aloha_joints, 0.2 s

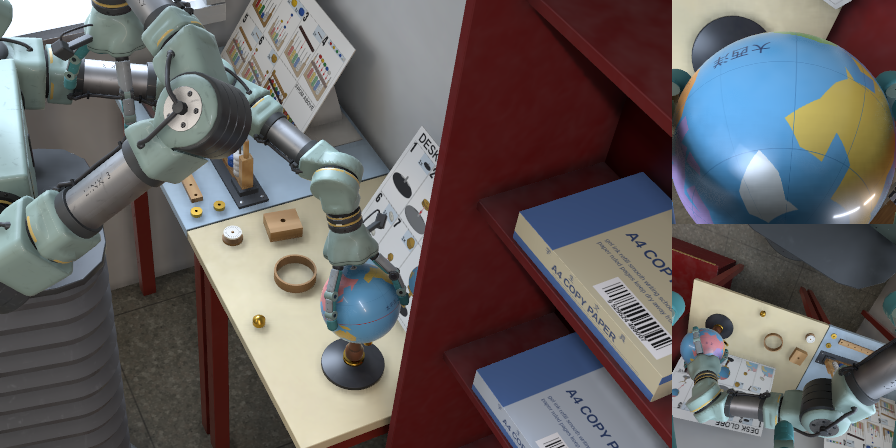R joints 128 9 -65 105 -92 132 152, 253 5 611, 0 0 -100, 0 100 0, 142, tips 0 -82 147, 71 41 147, -71 41 147. L joints 81 0 -98 55 -105 65 11, 616 -108 184, 14 -37 -92, 88 -37 28, 138, tips 0 76 147, 67 -38 147, -68 -39 147. Torso joints 497. Base. Camera 164 -1197 1533, 24 67 -70, 96 -28 7
[1.414, 0.005, -1.705, 0.967, -1.832, 1.142, 0.187, 0.97, 0.000, 0.076, 0.147, 0.067, -0.038, 0.147, -0.068, -0.039, 0.147, 2.239, 0.161, -1.136, 1.830, -1.609, 2.302, 2.661, 1.00, 0.000, -0.082, 0.147, 0.071, 0.041, 0.147, -0.071, 0.041, 0.147, 0.497, 0.000, 0.000, 0.000]

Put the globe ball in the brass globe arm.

[1.415, 0.006, -1.705, 0.969, -1.832, 1.142, 0.188, 1.00, 0.000, 0.079, 0.147, 0.069, -0.039, 0.147, -0.070, -0.040, 0.147, 2.239, 0.161, -1.136, 1.830, -1.608, 2.302, 2.661, 1.00, 0.000, -0.082, 0.147, 0.071, 0.041, 0.147, -0.071, 0.041, 0.147, 0.497, 0.000, 0.000, 0.000]
